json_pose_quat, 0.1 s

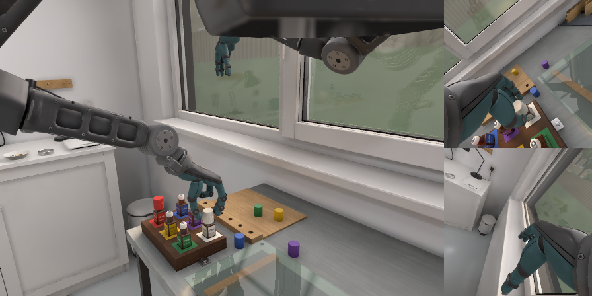R 671 -45 420, 0 0 -100, 100 1 0, 96, tips 15 -12 123, 21 106 124, 4 106 125, -13 107 122. L 296 112 96, -1 0 -100, -29 96 0, 33, tips 15 -23 124, 24 -70 125, 6 -71 125, -10 -40 66. Camera -325 234 432, 93 -25 -27, -26 -96 -3
{"right": {"position": [0.671, -0.045, 0.420], "rotation": [0.001, -0.704, -0.710, 0.001], "gripper": 0.096, "thumb": [0.015, -0.012, 0.123], "index": [0.021, 0.106, 0.124], "middle": [0.004, 0.106, 0.125], "ring": [-0.013, 0.107, 0.122]}, "left": {"position": [0.296, 0.112, 0.096], "rotation": [0.003, 0.145, -0.989, -0.001], "gripper": 0.033, "thumb": [0.015, -0.023, 0.124], "index": [0.024, -0.070, 0.125], "middle": [0.006, -0.071, 0.125], "ring": [-0.010, -0.040, 0.066]}}

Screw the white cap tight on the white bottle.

{"right": {"position": [0.672, -0.045, 0.421], "rotation": [0.001, -0.705, -0.709, 0.001]}, "left": {"position": [0.296, 0.110, 0.096], "rotation": [0.001, 0.324, -0.946, -0.001], "ring": [-0.010, -0.041, 0.065]}}
